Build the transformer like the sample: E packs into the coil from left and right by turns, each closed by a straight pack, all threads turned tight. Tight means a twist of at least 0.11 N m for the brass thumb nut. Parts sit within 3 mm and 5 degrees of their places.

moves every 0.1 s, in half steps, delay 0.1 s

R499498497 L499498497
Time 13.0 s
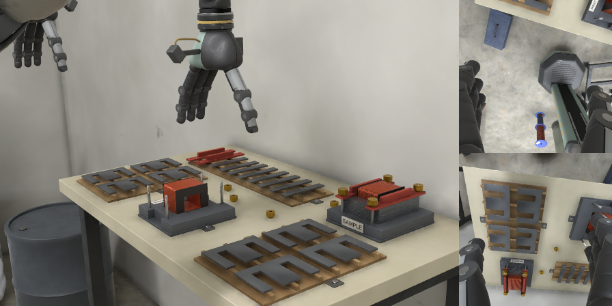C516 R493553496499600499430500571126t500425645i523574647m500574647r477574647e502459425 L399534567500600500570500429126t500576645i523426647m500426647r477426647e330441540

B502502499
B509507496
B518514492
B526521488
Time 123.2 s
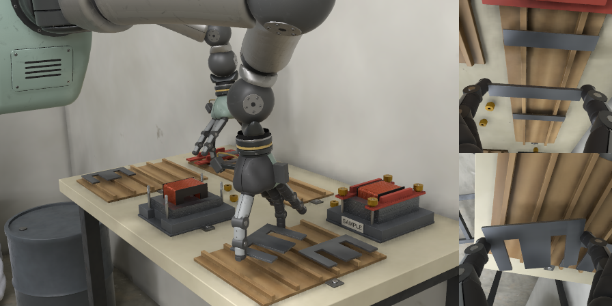C516 R508601483506600499545499589113t500433646i523603629m500564648r477603629e516500419 L497602626508599485584501554113t500567646i523397629m500437647r477398629e423497639

R476494546498418496500e532496554 L448488448
R476496546499418494500e531494555 L442496445
R477498544500420496500e523496550 L446498447497498501500e472498515
R475498543500420496500e519498545 L446498447e473496513
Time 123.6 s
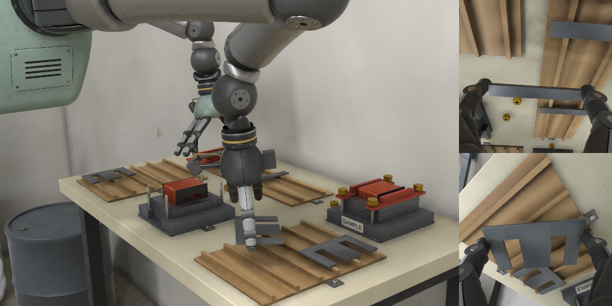C516 R503601494508600502485499599113t500433646i523603629m500564648r477603629e521499430 L486600615509599485584501555113t500567646i523397629m500437647r477398629e414496643

R474496545500418496500e519498545 L444498446e476498508
R475496543502418497500e517500541 L446500447e490498505
R477498544502420497500e513500536 L446500447e482504505
R477498544502418497500e514500537 L445498444
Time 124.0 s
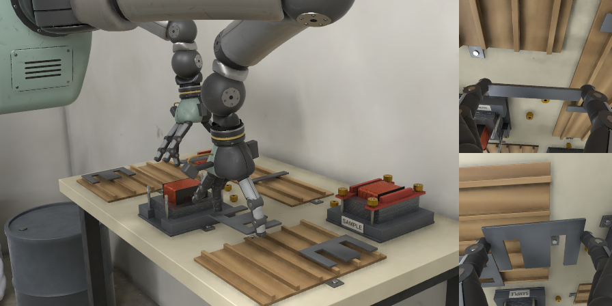C516 R498601504507599508431499572113t500433646i523603629m500564648r477603629e525499439 L474600603509598485583501555113t500567646i523397629m500437647r477398629e409496645

R477496544502418497500e513500536 L444498446
R477496544504418498500e510500537 L446498447e495502504
R478498546504418498500e510498537 L444500446e493510503
R478496546504418498500 L446498447
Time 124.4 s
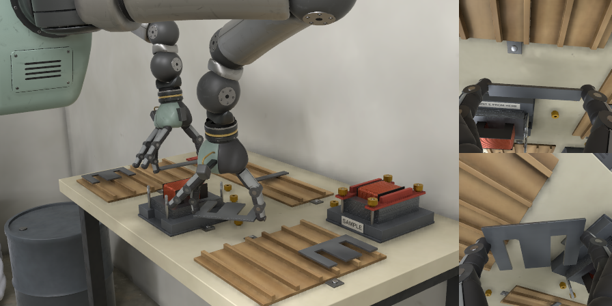C516 R494601514501599513402499518113t500433646i523603629m500564648r477603629e527499447 L463600592509598485583501555113t500567646i523397629m500437647r477398629e406497647

R477496547504418498500 L449498446
R477498544503418499500 L454502450
R477500544503422499500 L463502453
R479504541503444499500e506496554 L482504465
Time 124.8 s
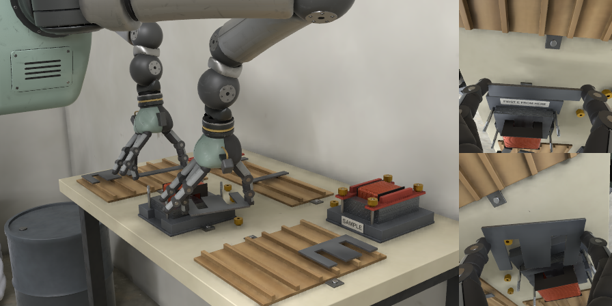C516 R489601524493599513409499459113t500433646i523603629m500564648r477603629e529499457 L453600581509598484583502555113t500567646i523397629m500437647r477398629e407499646

R479506534502466501500 L499506476
R487504518502484501500 L503504488
R494500506
hold
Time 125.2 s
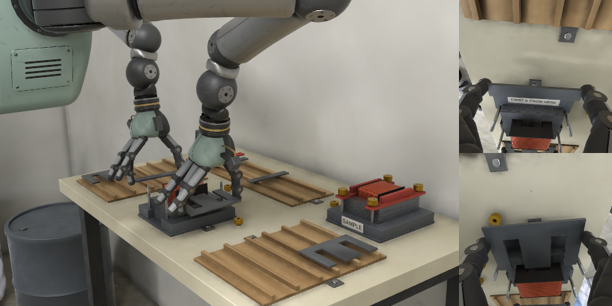C516 R486602529490599512417499444113t500433646i523603629m500564648r477603629e529499464 L453602578508598484583502555113t500567646i523397629m500437647r477398629e409501645

hold
hold
R496504507497500498500 L507502488
R493510512494500498500 L515504476
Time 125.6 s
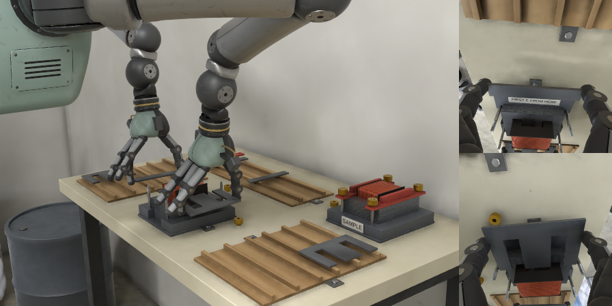C516 R486603529490599512417499444113t500433646i523603629m500564648r477603629e529499465 L454602577508598484583502555113t500567646i523397629m500437647r477398629e411501645

R490510512494500498500 L518504471
R491506511 L519504470499500497500
R491502511 L519504470e533502485
R489500510 L517502468499500497500
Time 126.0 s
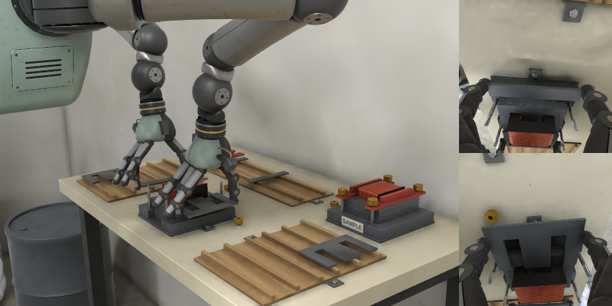C516 R484605532491599509417497444113t500433646i523603629m500564648r477603629e529501472 L458603571509598484583501555113t500567646i523397629m500437647r477398629e418502641

R488498511 L519502467
R488496516 L519504467498500499500
R487498518 L517506473498500499500
R486498519 L514504478
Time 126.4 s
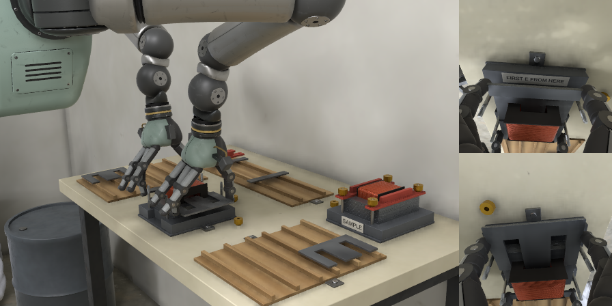C516 R482605536491599509417498445113t500433646i523603629m500564648r477603629e528501476 L463604564510598483583501555113t500567646i523397629m500437647r477398629e425504637

R485498516 L509506482
R489500510 L505506489
R494500506
L499500497
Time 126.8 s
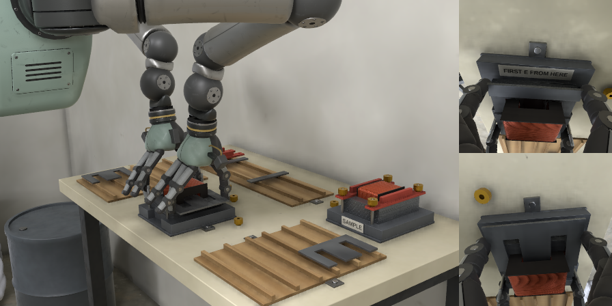C516 R480605539491599509417497444113t500433646i523603629m500564648r477603629e528502480 L464606562510598483584501555113t500567646i523397629m500437647r477398629e428505635

R498500499
hold
R498502499t500531503i500500499m500453499 Lt500469502m500547498
Rt500510502m500484502 Lt500490502m500516502
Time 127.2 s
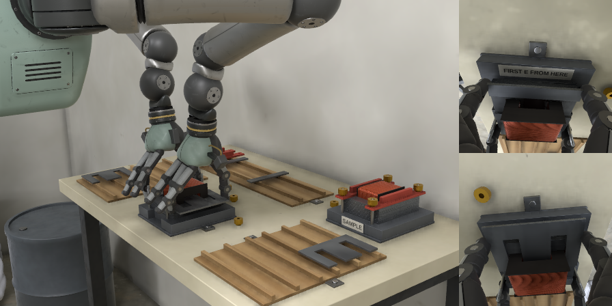C516 R480605539491599509417497445113t500433646i523603629m500564648r477603629e528502480 L464606562511598483584501555113t500567646i523397629m500437647r477398629e428505635

Rt500499500i500501499m500500501 Lt500501500m500500501
Rm500500501 Lm500500501
Rt500499500i500503497m500500501 Lt500501500m500500501
Rm500499500
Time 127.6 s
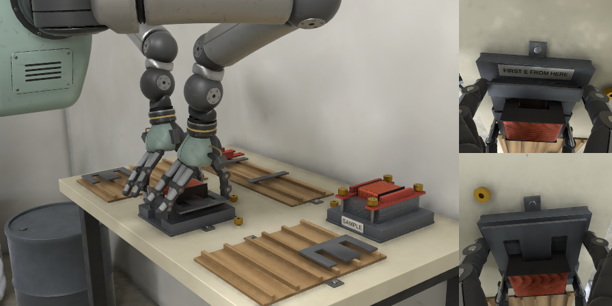C516 R480606539491599509417497445118t500431646i523601631m500567648r477603629e528502480 L464606562510598483583501555118t500569645i523397629m500433647r477398629e428505635

Rt500498500m500501500 Lt500502500m500499500
Rt500496500m500503500 Lt500505500m500495500
Lm500494500
Rt500497500i500503497m500502500 Lm500496500
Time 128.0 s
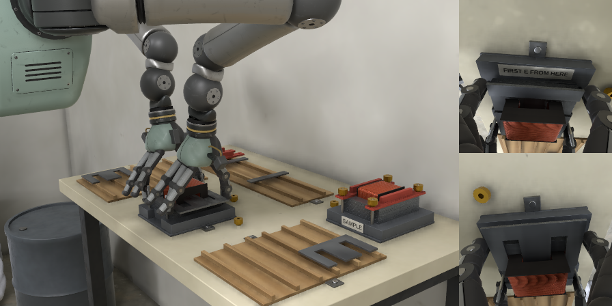C516 R480606539491599509417498444125t500427645i523600632m500570648r477603629e528502480 L464606562510598483583501555126t500574645i523397629m500428647r477398629e428505635

R499498497 Lt500501500
R505498489m500501499 L496498502502500501500t500499500m500501500
R511498479501500498500i500504496m500501499 L493498507503500502500
R515496472 L491496511506500502500
R519496470504502498500e506488457 L490496512508498503500
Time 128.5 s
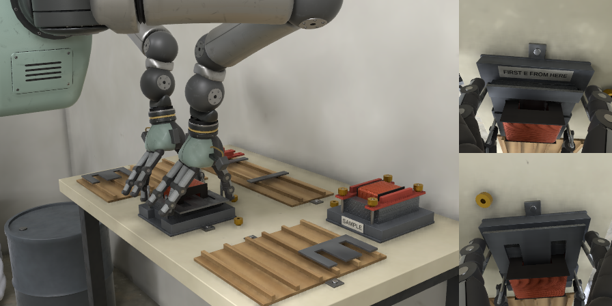C516 R482606536492599509417498444126t500426645i523600632m500571647r477603629e529502475 L464606563509598484583501555126t500574645i523397629m500428647r477398629e428504635

R518498471m500501500e505490458 L492496509505498503500
R512498477503500499500 L493498507503500502500
R506498487 L494500506503500502500
L496498502
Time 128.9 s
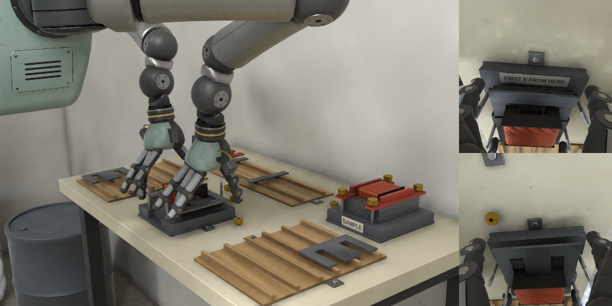C516 R486605530492599512417500445126t500426645i523600632m500572647r477603629e529501468 L462605565508599488583500556126t500573645i523397629m500428647r477398629e429503635

hold
hold
Rt500503500i500503497m500497500 Lt500496500m500502500
Rt500506500m500494500 Lt500493500m500506500
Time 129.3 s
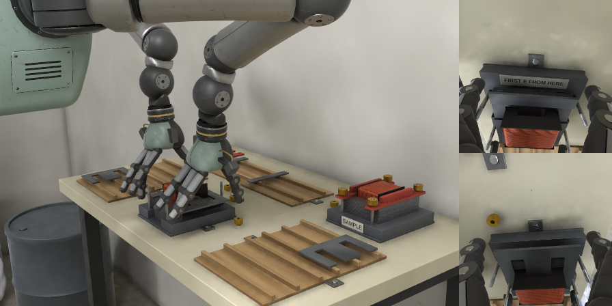C516 R486605530492599512417500445126t500426645i523600632m500571647r477603629e529501468 L462605565507599489583500556126t500573645i523397629m500429647r477398629e429503634

Rt500509500m500491500 Lt500490500m500509500
Rt500510499m500490499 Lt500490499m500510499
Rt500509499m500491499 Lt500495500m500500499
Rt500507499m500497499 Lt500493502i500502502m500513502r500502502
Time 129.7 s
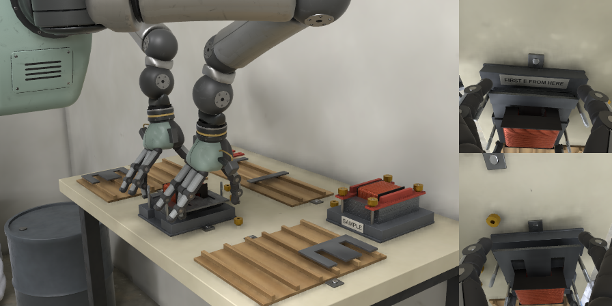C516 R486605530492599512417500445104t500438645i523599632m500559647r477603629e529501468 L462605565507599489583500556105t500562645i523397629m500439647r477398629e429503634

Rt500501501m500495501 Lt500505500i500500501m500501500r500500501
Rt500510502i500501499m500476500r500497502 Lt500501499m500503499
Rt500498499i500504497m500499500r500499500 Lt500498499m500499499
Rt500501499r500501499
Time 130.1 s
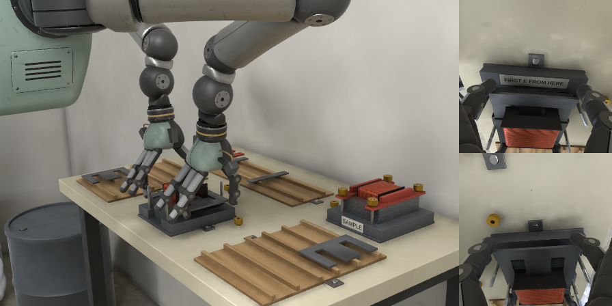C516 R486605530492599512417500445084t500443646i523599633m500545647r477600631e529501468 L462605565507599489583500556102t500562645i523398630m500443647r477398629e429503634

Rt500501499m500509500 Lt500486501i500501500m500521500r500502502
Rt500500499m500506499 Lt500499500i500498498m500501500r500500499
R495500504m500503500 Lt500500499i500497497m500496499
R490500512 Li500497498
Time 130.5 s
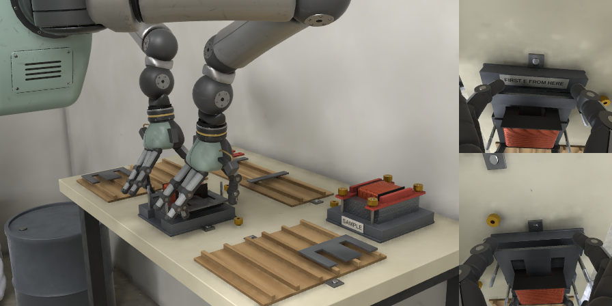C516 R486605530492599512417500445096t500442645i523603629m500556647r477603629e529501468 L462605565507599489583500556091t500557646i523400632m500448647r477400631e429503634

R487498518 Li500496496
R484498521 Lt500501500i500497497m500498500r500498498
R483498520
R484498518 Lr500498498
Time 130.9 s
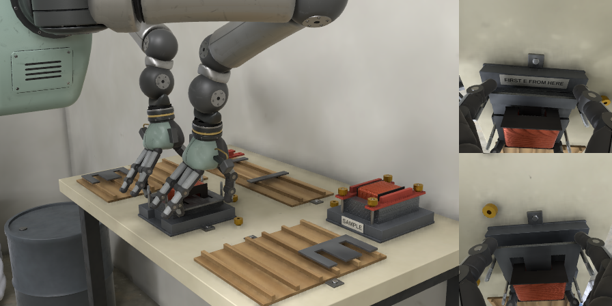C516 R483605535492599512417500445098t500442645i523603629m500557647r477603629e529501474 L462605565507599489583500556098t500558645i523397629m500443647r477402633e429503634

R485498516 L500498496r500495496
R490500512 L505498489
R493500507 L507500485
L506500487
